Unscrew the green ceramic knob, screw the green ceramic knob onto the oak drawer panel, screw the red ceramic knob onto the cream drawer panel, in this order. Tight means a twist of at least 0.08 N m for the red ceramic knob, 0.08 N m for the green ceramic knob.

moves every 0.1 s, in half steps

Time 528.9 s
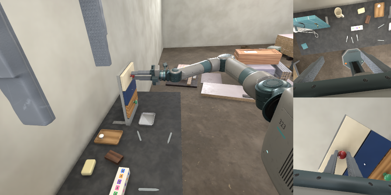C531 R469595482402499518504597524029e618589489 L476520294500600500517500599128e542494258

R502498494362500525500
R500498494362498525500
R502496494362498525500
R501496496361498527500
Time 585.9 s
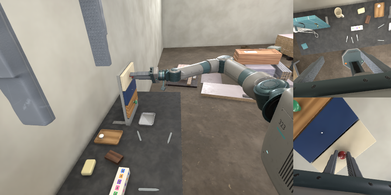C531 R468595482402501518488422438029e617592489 L476520294500600500517500599128e542494258

hold
R503496499499500502504
hold
hold
hold
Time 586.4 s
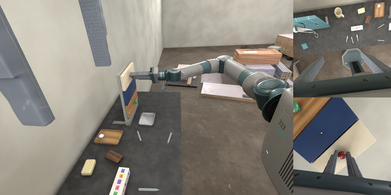C531 R468595482402501518488422439029e617592489 L476520294500600500517500599128e542494258

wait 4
R503494499
hold
hold
R503494499500500500517
hold
hold
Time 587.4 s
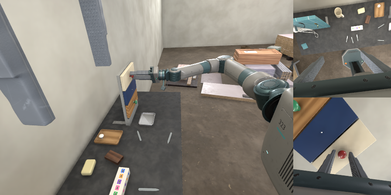C531 R468595482402501518488422439046e617591489 L476520294500600500517500599128e542494258

hold
R506498496
R526498492
R552498487500500500524
R583496485
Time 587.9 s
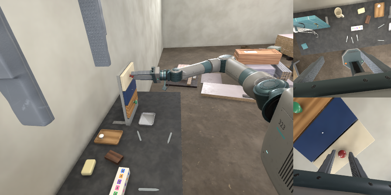C531 R471595481402501518488422439054e620590489 L476520294500600500517500599128e542494258

R603494481
R605496479
R595496478
R573498482
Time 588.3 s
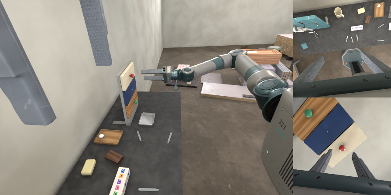C531 R488595479402501519488422439070e636583487 L476520294500600500517500599128e541494258

R552498487
R530498493
hold
R506498496
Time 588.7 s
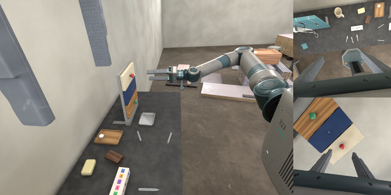C531 R495595477402501518488422439070e642579485 L476520294500600500517500599128e541494258

hold
hold
hold
hold
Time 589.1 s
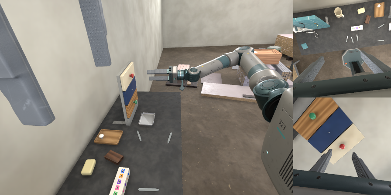C531 R495595477402501518488422439070e642579485 L476520294500600500517500599128e541494258

hold
hold
hold
hold
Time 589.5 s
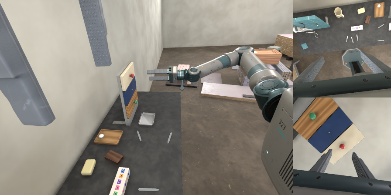C531 R495595477402501518488422439070e642579485 L476520294500600500517500599128e541494258

done
